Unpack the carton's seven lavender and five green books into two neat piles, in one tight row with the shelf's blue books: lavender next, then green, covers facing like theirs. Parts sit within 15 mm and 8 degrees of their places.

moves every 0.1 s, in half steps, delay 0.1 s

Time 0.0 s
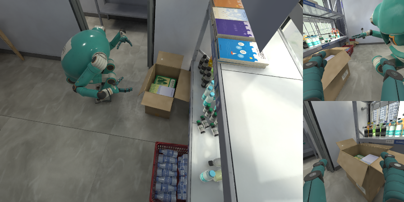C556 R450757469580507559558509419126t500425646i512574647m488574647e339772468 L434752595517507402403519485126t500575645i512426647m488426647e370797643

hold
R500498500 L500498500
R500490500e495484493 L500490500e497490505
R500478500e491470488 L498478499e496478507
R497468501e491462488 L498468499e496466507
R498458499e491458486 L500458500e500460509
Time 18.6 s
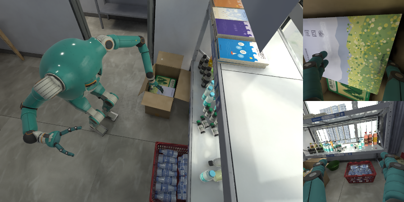C556 R398707322600507493493509401126t500425646i512574647m488574647e299720386 L519813492530595492409531528126t500583641i512429647m488429647e479697536

Lt500477509
Lt500476509
Lt500473509
Lt500472509
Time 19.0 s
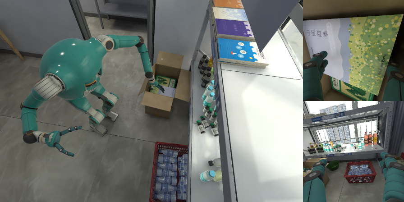C556 R398707322600507493493509401126t500425646i512574647m488574647e299720386 L520812491535593490411536527126t500582641i512429647m488429647e478698537

L520496493498502492500t500470509
L520488493t500469509
L520480493497500489500t500468508
L520470493496500486500t500468508
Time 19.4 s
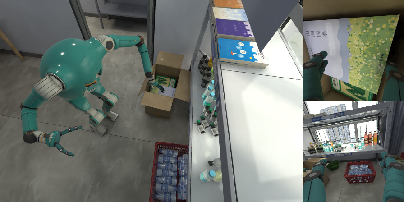C556 R398707322600507493493509401126t500425646i512574647m488574647e299720386 L520811491534593490411536527126t500579643i512429647m488428647e478697538

L525458491498500492500t500467508
L530450491t500466507
L528438490495500484500t500465507e500462516
L524424490491500470500t500464507
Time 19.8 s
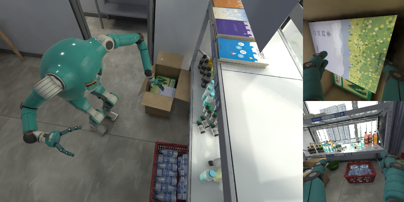C556 R398707322600507493493509401126t500425646i512574647m488574647e299720386 L519804492536593490411537527126t500578644i512429647m488428647e478693540

L524416490489502462500t500463507
L527416487488502459500t500463507
L530420487486502458500t500462506
L531422485486502458500t500461506
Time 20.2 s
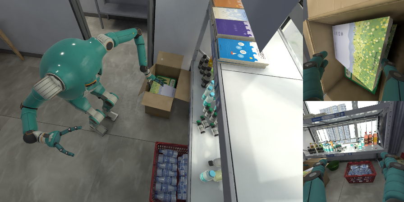C556 R398707322600507493493509401126t500425646i512574647m488574647e299720386 L518789492554583485421556524126t500577644i512429647m488428647e473685548

L533424486485500456500
L534428484484500453500t500462506
L536436483484502450500t500463505
L537444481484502450500t500465505e481526510
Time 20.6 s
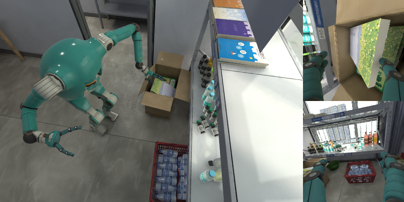C556 R398707322600507493493509401126t500425646i512574647m488574647e299720386 L518774492570568480435573520126t500572645i512429647m488428647e469678552

L539448482484500450500t500468505
L514462491484500457500t500489501
L502464496487500461500t500501500
L502472496488500467500t500507500
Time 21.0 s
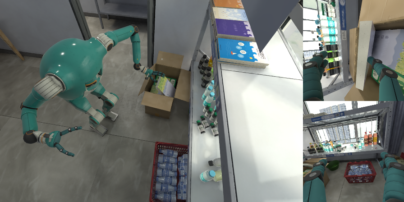C556 R398707322600507493493509401126t500425646i512574647m488574647e299720386 L524764490587542474460591513099t500545650i512429647m488428647e465683554

L504482497494500478500t500511499
Lt500512498
Lt500514497
Lt500513497
